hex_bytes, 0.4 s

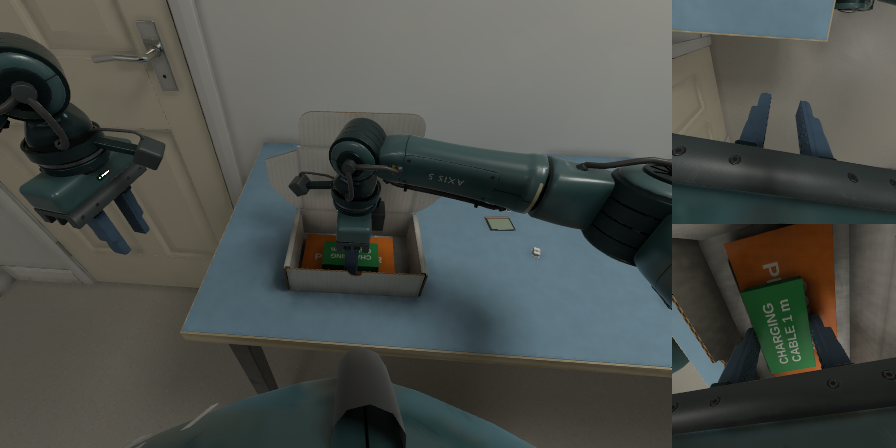R 26 426 340, -1 100 0, 6 0 100, 52. L -283 319 288, -1 100 -1, -24 -1 -97, 28. Base. Head 4 46. Camera 460, 0 72 70, 100 0 0

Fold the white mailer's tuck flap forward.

8008008008048007EA666800800800800800800BDC800800800800800
